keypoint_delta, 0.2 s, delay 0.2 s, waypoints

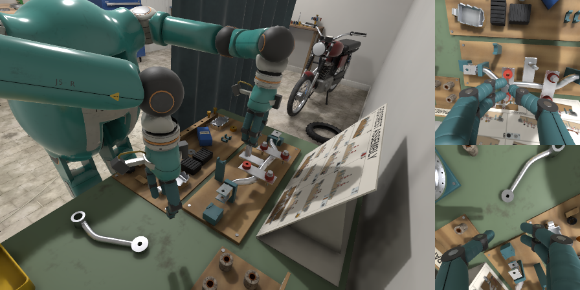R -72 377 328, 0 100 1, -50 -1 86, 43, tips 0 -31 146, 12 29 146, -12 29 147. L 125 337 518, -4 100 -6, 55 7 84, 2, tips 0 10 145, 12 -9 146, -12 -9 146. Base. Camera 1346, 5 57 82, 100 -9 0

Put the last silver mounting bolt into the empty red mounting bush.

R499501500503499496499499504t500500500i500500500m500499500 L499506500500500496504500504t500493497i500506498m500506498 B500500500
